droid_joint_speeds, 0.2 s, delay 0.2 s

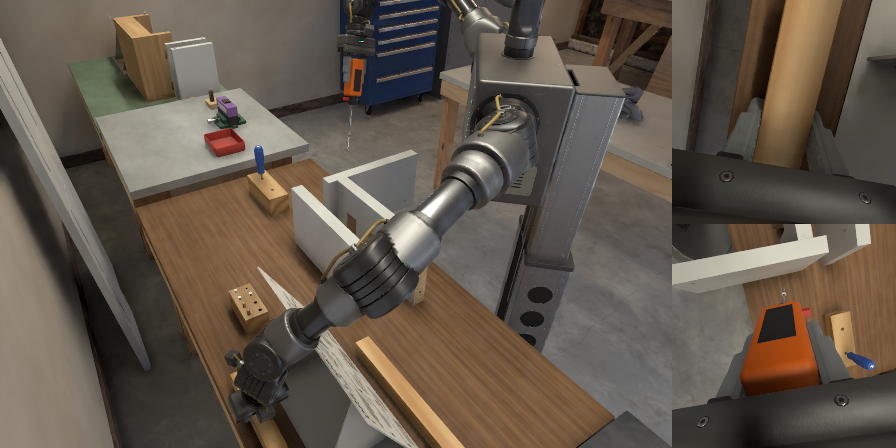R joints 134 52 -122 112 -63 37 18, 470 -296 435, 0 37 -93, 68 68 27, 42. L joints 71 61 -122 63 -24 23 59, 495 580 19, 24 -24 -94, -72 -70 0, 38. Torso joints 808. Base. Camera 188 1114 937, 19 -79 -59, -97 -23 -1

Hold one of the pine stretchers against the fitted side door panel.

[0.00, 0.00, 0.00, 0.00, 0.00, 0.00, 0.00, 0.71, 0.28, 0.18, 0.00, 0.29, -0.26, -0.11, -0.05, 0.75, 0.000, 0.000, 0.000, 0.00]
